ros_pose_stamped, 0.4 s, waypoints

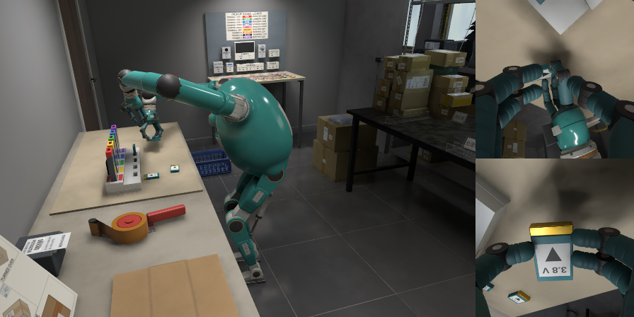R 486 25 68, 1 32 -95, -58 -77 -26, 32, tips 0 -27 130, 12 22 131, -12 22 131. L 524 107 189, -2 -34 -94, 82 -55 18, 24, tips 0 21 146, 12 -20 147, -12 -20 146. Base. Camera 160 1725 637, -6 -92 -38, -100 8 -3
right_pose: {position: {x: 0.4857, y: 0.0250, z: 0.0684}, orientation: {x: -0.940, y: 0.302, z: 0.046, w: 0.154}}
right_gripper: {position: 0.0321}
right_thumb: {thumb_x: 0.0000, thumb_y: -0.0271, thumb_z: 0.1301}
right_index: {index_x: 0.0115, index_y: 0.0220, index_z: 0.1309}
right_middle: {middle_x: -0.0115, middle_y: 0.0222, middle_z: 0.1307}
left_pose: {position: {x: 0.5241, y: 0.1072, z: 0.1893}, orientation: {x: 0.876, y: 0.452, z: -0.085, w: 0.147}}
left_gripper: {position: 0.0240}
left_thumb: {thumb_x: 0.0000, thumb_y: 0.0212, thumb_z: 0.1456}
left_index: {index_x: 0.0115, index_y: -0.0197, index_z: 0.1466}
left_middle: {middle_x: -0.0115, middle_y: -0.0202, middle_z: 0.1462}
base: {forward: 0.0000, left: 0.0000, turn_left: 0.000}

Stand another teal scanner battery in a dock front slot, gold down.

right_pose: {position: {x: 0.4923, y: 0.0078, z: 0.0936}, orientation: {x: -0.749, y: 0.578, z: 0.197, w: 0.257}}
right_gripper: {position: 0.0174}
right_thumb: {thumb_x: 0.0000, thumb_y: -0.0202, thumb_z: 0.1271}
right_index: {index_x: 0.0115, index_y: 0.0170, index_z: 0.1295}
right_middle: {middle_x: -0.0115, middle_y: 0.0182, middle_z: 0.1294}
left_pose: {position: {x: 0.5030, y: 0.0680, z: 0.1632}, orientation: {x: 0.938, y: 0.118, z: -0.044, w: 0.324}}
left_gripper: {position: 0.0238}
left_thumb: {thumb_x: 0.0000, thumb_y: 0.0207, thumb_z: 0.1456}
left_index: {index_x: 0.0115, index_y: -0.0194, index_z: 0.1465}
left_middle: {middle_x: -0.0115, middle_y: -0.0203, middle_z: 0.1462}
base: {forward: 0.0000, left: -0.0001, turn_left: 0.000}
